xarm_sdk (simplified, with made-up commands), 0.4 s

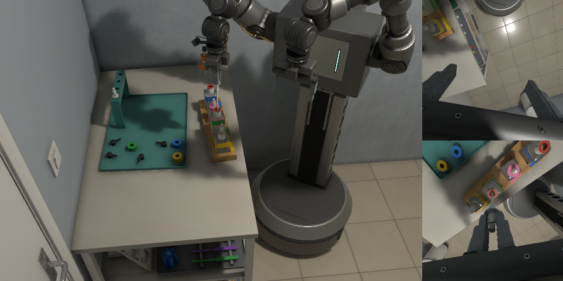R 381 -292 307, 0 0 -100, -99 -17 0, 13. L 457 23 411, 0 0 -100, 0 100 0, 110. Base. Camera 1518 348 1289, -61 -36 -71, -48 88 -4
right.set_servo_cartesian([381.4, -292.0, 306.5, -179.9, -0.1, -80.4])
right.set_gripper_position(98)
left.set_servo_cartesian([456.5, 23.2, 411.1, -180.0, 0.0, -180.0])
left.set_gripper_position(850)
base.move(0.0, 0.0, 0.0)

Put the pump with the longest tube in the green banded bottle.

right.set_servo_cartesian([381.9, -292.9, 222.3, -179.8, 0.1, -80.4])
right.set_gripper_position(68)
left.set_servo_cartesian([457.2, 22.7, 410.8, -180.0, 0.0, -180.0])
base.move(-0.2, 0.0, 0.0)
